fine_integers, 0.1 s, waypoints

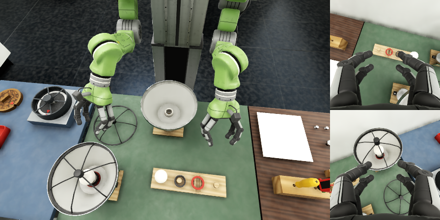R 480 -245 340, 62 -25 -75, -38 -93 0, 57, tips 18 -37 146, 18 36 147, -18 36 147, -18 -36 147. L 472 189 312, 58 8 -81, 21 -98 5, 56, tips 18 36 146, 18 -36 146, -18 -36 147, -18 36 147. Base. Camera 696 40 890, -48 -7 -88, -12 99 -2
47979,-24547,33978,27632,-5428,10566,5734,1842,-3696,14623,1842,3638,14663,-1842,3637,14663,-1842,-3636,14663,47186,18941,31216,-29577,-3345,-9602,5591,1844,3615,14623,1842,-3577,14638,-1842,-3574,14669,-1842,3590,14693,0,0,0

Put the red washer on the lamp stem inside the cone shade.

47785,-24484,34071,27624,-5425,10582,5798,1842,-3782,14645,1842,3671,14667,-1842,3672,14667,-1842,-3671,14667,48775,18587,28619,-29563,-3403,-9627,6342,1844,4015,14623,1842,-3977,14638,-1842,-3974,14669,-1842,3990,14693,-39,33,2
